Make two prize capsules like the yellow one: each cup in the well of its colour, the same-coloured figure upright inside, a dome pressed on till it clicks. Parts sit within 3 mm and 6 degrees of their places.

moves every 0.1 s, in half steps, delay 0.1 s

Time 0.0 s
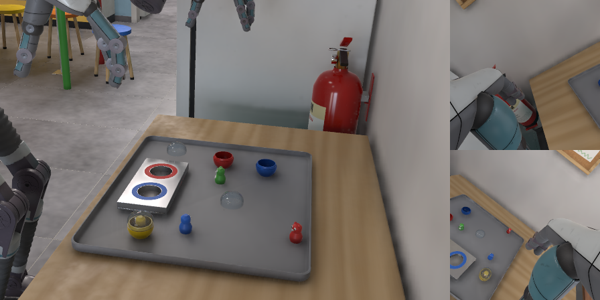C525 R441556441501600500600499496119t521486652i530630654m506630655e322566449 L496567587500600500400500503119t521514652i530370654m506370654e439565685

hold
Ri499500500m500498500
Ri497500500m500476498
Ri494500500m501446482
Ri493500499m502435454
Rm502454449
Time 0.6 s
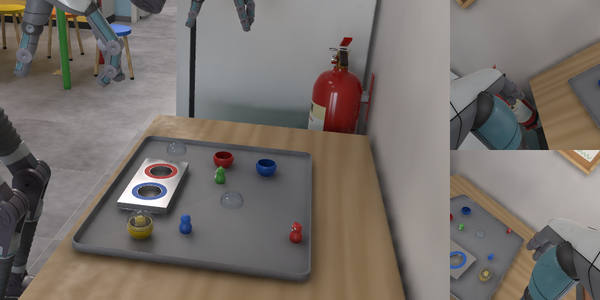C525 R441556441501600500600499496108t521486652i527630653m506600650e322566449 L496567587500600500400500503119t521514652i530370654m506370654e439565685

Rm502481465
hold
Rm500499492
Ri499499500
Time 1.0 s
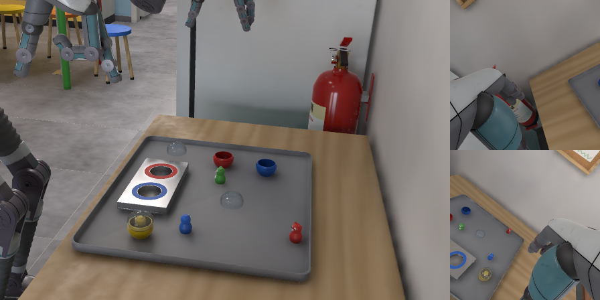C525 R441556441501600500600499496083t521486652i522626654m508555599e322566449 L496567587500600500400500503119t521514652i530370654m506370654e439565685

R507508510t500503501i500496501
R518520525t500507501i500494500
R533536542500502500500t500510501i500493499
R544550559t500510501i500493499
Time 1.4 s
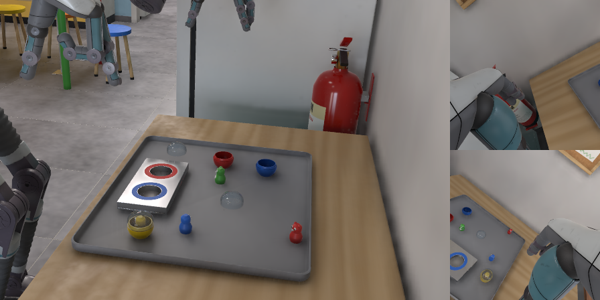C525 R443558444501600500600499496076t522490653i522619656m508554593e323566449 L496566587500600500400500503119t521514652i530370654m506370654e439565685

R552558570500502500500t500510500i500492499
R553558572t500510500i500491500
R555558572500502498500t500510499i500490495
R555560574500502498500t500509499i501490490
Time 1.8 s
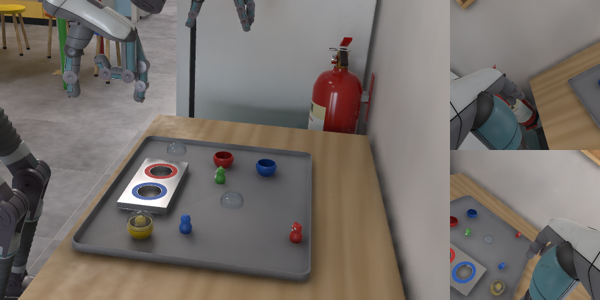C525 R454570458500600500600500494057t522503653i522608655m508554593e327568449 L496567587500600500400500503119t521514652i530370654m506370654e440565685

R555560574500502498500t500509493i502491485
R555560574500502498500t502511486i501496492
R555560574t502510483i501497492e550536525
R555560574502502498500t501513496i502490494m500500498
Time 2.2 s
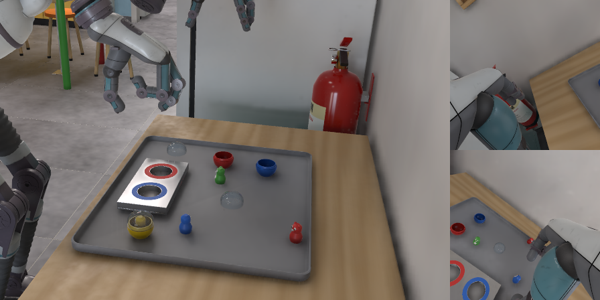C525 R465583474500600499600500493037t523517646i523595640m508554593e336571451 L496566587500600500400500503119t521514652i530370654m506370654e440565685

R555560574t499499502i500499498m500500499
R555560574500502498500t500499497i500501500
R555560574i499504501m500500501
R555560574500502498500
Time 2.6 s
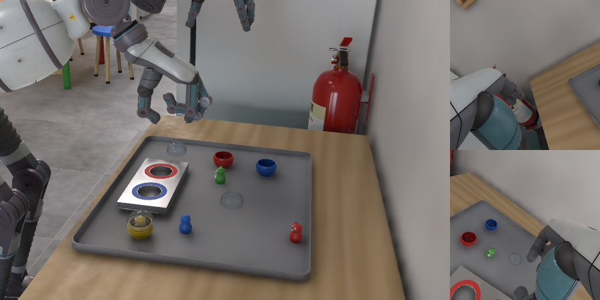C525 R477597489500600500600500491029t523523640i524592637m508554592e348580459 L496567587500600500400500503119t521514652i530370654m506370654e440565685

R553560574i500501500
R553560572500502500500
R553560572500502500500
R555560574500502498500
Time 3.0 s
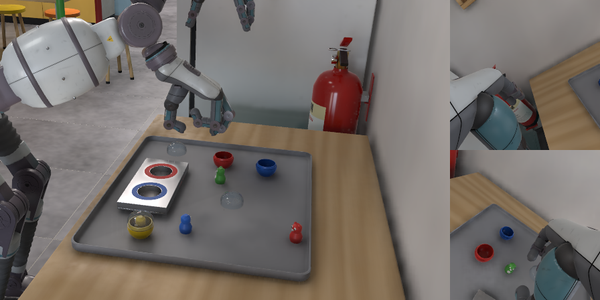C525 R489610505499600500599501490030t524523635i524593637m508554593e360589470 L496567587500600500400500503119t521514652i530370654m506370654e440565685

R552556570500502498500
R546552561500502498500
R533546546500502498500
R520536527
